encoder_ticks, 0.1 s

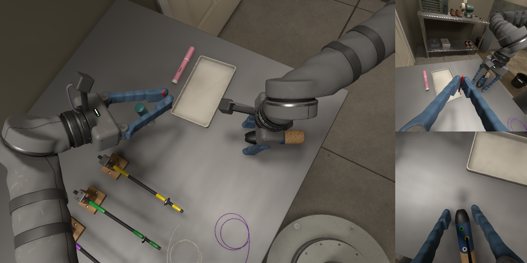R joints 74 29 -87 109 -145 95 7, 508 -38 870, 22 14 -97, 69 -72 5, 52. L joints 81 29 -79 54 -67 93 -109, 648 64 1048, -16 -87 -47, -98 17 2, 3. Camera 352 144 1579, 34 -14 -93, -69 -71 -15
2886,2382,1053,3286,399,3126,2133,52,2968,2373,1149,2662,1281,3111,802,3

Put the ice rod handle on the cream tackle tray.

2885,2382,1054,3284,402,3126,2131,12,2968,2373,1149,2662,1281,3111,802,0
